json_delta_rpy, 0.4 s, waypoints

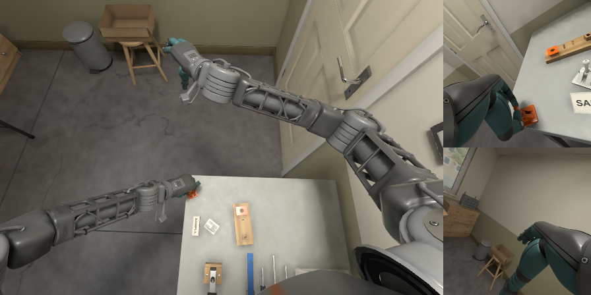R 661 -130 363, 53 17 -83, 84 -1 54, 96, tips 15 -12 123, 21 106 124, 4 106 125, -13 107 122. L 387 12 33, 0 -7 -100, -5 100 -7, 0, tips 18 -34 106, 19 -55 108, 7 -45 63, -10 -43 56. Base. Camera 209 -28 844, 31 -18 -93, -50 -87 0

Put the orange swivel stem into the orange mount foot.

{"right": {"position": {"x": -0.1, "y": 0.1, "z": 0.0}}, "left": {"position": {"x": -0.2, "y": 0.2, "z": -0.8}, "grip": 0.21, "thumb": {"thumb_x": -0.3, "thumb_y": 11.6, "thumb_z": 0.0}, "index": {"index_x": -1.5, "index_y": -14.6, "index_z": -1.1}, "middle": {"middle_x": 0.0, "middle_y": 0.7, "middle_z": 6.9}, "ring": {"ring_x": 0.0, "ring_y": 1.1, "ring_z": 5.2}}}
